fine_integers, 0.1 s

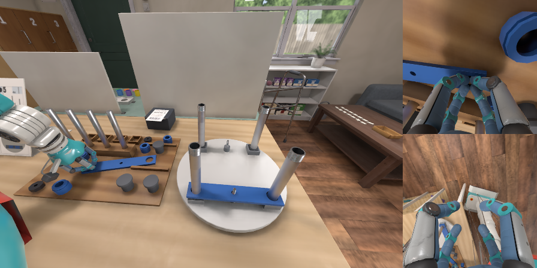R 299 -401 1192, 0 0 -100, -87 49 0, 46, tips 0 -30 123, 30 0 123, 0 30 123, -30 0 123. L 214 551 804, 27 6 -96, -96 -1 -27, 6, tips 0 10 123, 10 0 123, 0 -10 123, -10 0 123. Base. Head 32 36. Camera 150 46 1175, 69 43 -59, 53 -85 0
29883,-40120,119152,-15824,27138,-18,4617,0,-3002,12338,2955,0,12307,0,2955,12307,-2968,0,12336,21370,55092,80352,-20633,20348,-2187,607,0,969,12343,973,0,12347,0,-978,12337,-980,0,12291,0,0,0,5579,6287

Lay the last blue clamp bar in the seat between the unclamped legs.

29885,-40114,119156,-15824,27140,-17,4671,0,-3012,12337,3002,0,12345,0,3002,12345,-3003,0,12345,20205,55663,80336,-21084,20088,-1948,874,0,1283,12438,1015,0,12314,0,-1032,12307,-973,0,12339,3,2,-2,5577,6287
